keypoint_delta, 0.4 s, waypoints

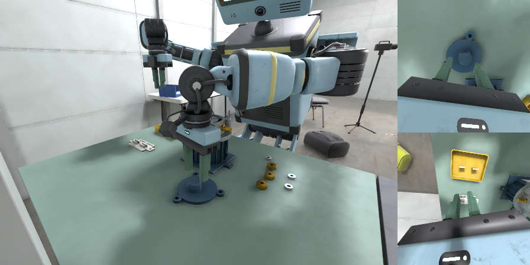R -165 90 780, 0 100 1, 92 0 -39, 18. L -9 248 381, -2 100 0, -63 -1 78, 50. Base. Camera 311, 0 36 93, 100 1 0

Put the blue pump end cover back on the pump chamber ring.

R500500500 L495499502503501499503500499 B500500500
